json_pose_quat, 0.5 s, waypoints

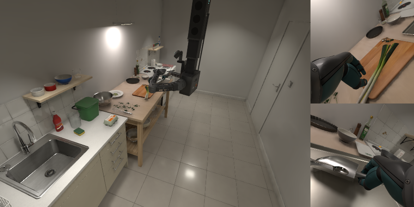R 674 -520 17, 21 7 -98, 95 -25 18, 0, tips 17 45 121, 22 56 126, 6 46 123, -11 55 119. L 501 135 210, 1 1 -100, -100 3 -1, 12, tips 15 -33 124, 21 -61 126, 4 -60 125, -13 -61 121. Base. Camera -635 1909 1088, 45 -74 -50, -84 -53 4
{"right": {"position": [0.674, -0.520, 0.017], "rotation": [0.037, 0.784, 0.611, 0.103], "gripper": 0.000, "thumb": [0.017, 0.045, 0.121], "index": [0.022, 0.056, 0.126], "middle": [0.006, 0.046, 0.123], "ring": [-0.011, 0.055, 0.119]}, "left": {"position": [0.501, 0.135, 0.210], "rotation": [0.006, -0.698, 0.716, -0.002], "gripper": 0.012, "thumb": [0.015, -0.033, 0.124], "index": [0.021, -0.061, 0.126], "middle": [0.004, -0.060, 0.125], "ring": [-0.013, -0.061, 0.121]}, "base": [0.000, 0.000, 0.000]}

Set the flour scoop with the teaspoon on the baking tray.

{"right": {"gripper": 0.034, "thumb": [0.015, 0.021, 0.124], "index": [0.022, 0.072, 0.125], "middle": [0.005, 0.071, 0.125], "ring": [-0.013, 0.071, 0.122]}, "left": {"rotation": [0.006, -0.696, 0.718, -0.001], "gripper": 0.014, "thumb": [0.015, -0.032, 0.124], "index": [0.021, -0.061, 0.125], "middle": [0.004, -0.061, 0.125], "ring": [-0.013, -0.060, 0.121]}, "base": [0.000, -0.001, 0.000]}
